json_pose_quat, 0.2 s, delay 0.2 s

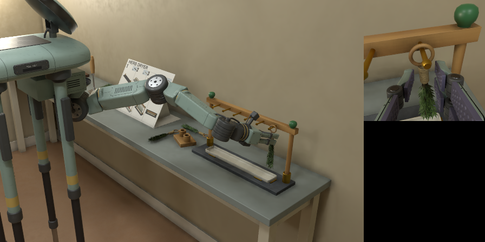R 692 -654 203, 93 -14 -35, -18 -98 -7, 30. Base. Camera -521 -1514 892, 61 69 -40, 75 -66 1
{"arm": {"position": [0.692, -0.654, 0.203], "rotation": [0.022, 0.816, -0.096, 0.569], "gripper": 0.030}, "base": [0.000, 0.000, 0.000]}

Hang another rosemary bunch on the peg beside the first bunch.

{"arm": {"position": [0.666, -0.653, 0.204], "rotation": [0.021, 0.816, -0.096, 0.570]}}
